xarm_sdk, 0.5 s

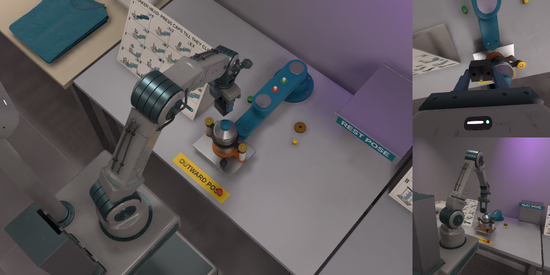R 528 18 226, -1 -1 -100, -16 -99 1, 50. Base. Camera -85 -522 1555, 32 33 -89, 68 -73 -3
arm.set_servo_cartesian([528.4, 17.6, 226.4, 179.5, 0.5, -9.2])
arm.set_gripper_position(383)
base.move(0.0, 0.0, 0.0)

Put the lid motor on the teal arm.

arm.set_servo_cartesian([562.2, -26.8, 223.2, 179.6, 0.3, -1.9])
arm.set_gripper_position(305)
